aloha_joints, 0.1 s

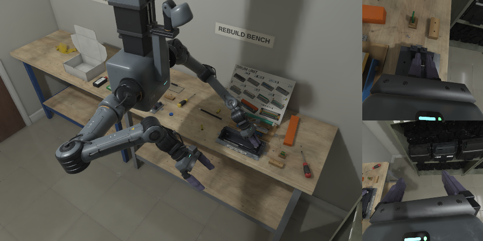R joints 48 90 -34 136 -63 -24 -50, 484 -380 423, 77 0 -64, 0 -100 0, 94. L joints 24 40 -49 90 -17 -41 -115, 592 228 60, 67 -11 -74, -16 -99 0, 15. Torso joints 578. Base. Camera 690 -1013 1316, -32 67 -67, 91 42 -2
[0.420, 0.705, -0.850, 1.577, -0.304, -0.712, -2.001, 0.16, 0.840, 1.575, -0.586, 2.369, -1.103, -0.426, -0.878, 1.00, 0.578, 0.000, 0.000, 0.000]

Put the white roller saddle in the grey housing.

[0.417, 0.699, -0.864, 1.558, -0.277, -0.700, -2.017, 0.00, 0.840, 1.576, -0.587, 2.369, -1.101, -0.426, -0.879, 1.00, 0.578, 0.000, 0.000, 0.000]
